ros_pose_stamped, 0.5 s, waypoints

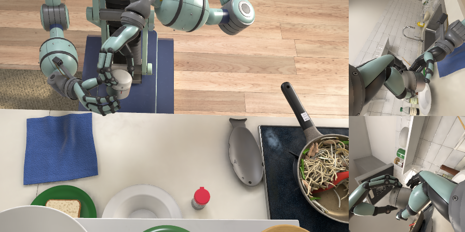R 610 29 231, -12 93 35, 95 0 32, 82, tips 15 -1 124, 21 96 125, 4 96 125, -12 97 122. L 597 43 261, 69 18 -70, -53 79 -32, 55, tips 16 -13 124, 21 -82 125, 4 -83 125, -12 -76 122. Camera 1122 124 1112, -44 7 -90, 0 100 7
right_pose: {position: {x: 0.6102, y: 0.0289, z: 0.2307}, orientation: {x: -0.298, y: -0.488, z: -0.642, w: 0.512}}
right_gripper: {position: 0.0824}
right_thumb: {thumb_x: 0.0153, thumb_y: -0.0010, thumb_z: 0.1245}
right_index: {index_x: 0.0210, index_y: 0.0963, index_z: 0.1253}
right_middle: {middle_x: 0.0041, middle_y: 0.0964, middle_z: 0.1253}
right_ring: {ring_x: -0.0124, ring_y: 0.0971, ring_z: 0.1216}
left_pose: {position: {x: 0.5966, y: 0.0434, z: 0.2606}, orientation: {x: -0.323, y: 0.863, z: -0.040, w: 0.387}}
left_gripper: {position: 0.0545}
left_thumb: {thumb_x: 0.0161, thumb_y: -0.0132, thumb_z: 0.1243}
left_index: {index_x: 0.0209, index_y: -0.0825, index_z: 0.1255}
left_middle: {middle_x: 0.0043, middle_y: -0.0829, middle_z: 0.1254}
left_ring: {ring_x: -0.0123, ring_y: -0.0762, ring_z: 0.1216}

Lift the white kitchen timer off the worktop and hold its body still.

right_pose: {position: {x: 0.6111, y: 0.0308, z: 0.2306}, orientation: {x: -0.298, y: -0.488, z: -0.641, w: 0.512}}
right_gripper: {position: 0.0687}
right_thumb: {thumb_x: 0.0153, thumb_y: 0.0073, thumb_z: 0.1242}
right_index: {index_x: 0.0210, index_y: 0.0880, index_z: 0.1253}
right_middle: {middle_x: 0.0041, middle_y: 0.0881, middle_z: 0.1252}
right_ring: {ring_x: -0.0124, ring_y: 0.0889, ring_z: 0.1216}
left_pose: {position: {x: 0.5963, y: 0.0433, z: 0.2612}, orientation: {x: -0.323, y: 0.862, z: -0.040, w: 0.387}}
left_gripper: {position: 0.0395}
left_thumb: {thumb_x: 0.0160, thumb_y: -0.0472, thumb_z: 0.1153}
left_index: {index_x: 0.0209, index_y: -0.0611, index_z: 0.1217}
left_middle: {middle_x: 0.0048, middle_y: -0.0686, middle_z: 0.1223}
left_ring: {ring_x: -0.0124, ring_y: -0.0761, ring_z: 0.1216}
